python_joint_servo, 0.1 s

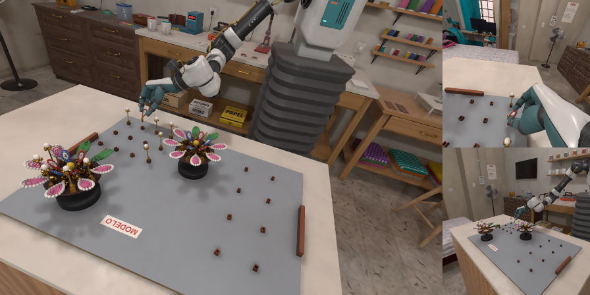R joints -5 38 92 -13 -87 133, 363 -596 82, 41 -31 -86, -48 -87 8, 4, tips 15 34 125, 15 62 126, 7 44 70, -10 41 62, -21 40 57. Torso joints 459. Base. Camera 1015 -361 475, -80 5 -60, -7 98 16
arm.servo_j([-0.090, 0.665, 1.611, -0.223, -1.512, 2.315])
arm.gripper.move(0.004)
arm.move_thumb(0.015, 0.034, 0.125)
arm.move_index(0.015, 0.062, 0.126)
arm.move_middle(0.007, 0.044, 0.070)
arm.move_ring(-0.010, 0.041, 0.062)
arm.move_little(-0.021, 0.040, 0.057)
torso.move(0.459)
base.move(0.000, 0.000, 0.000)

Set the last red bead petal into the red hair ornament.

arm.servo_j([-0.102, 0.716, 1.689, -0.171, -1.495, 2.240])
arm.gripper.move(0.000)
arm.move_thumb(0.015, 0.038, 0.124)
arm.move_index(0.016, 0.058, 0.125)
arm.move_middle(0.006, 0.043, 0.071)
arm.move_little(-0.021, 0.039, 0.057)
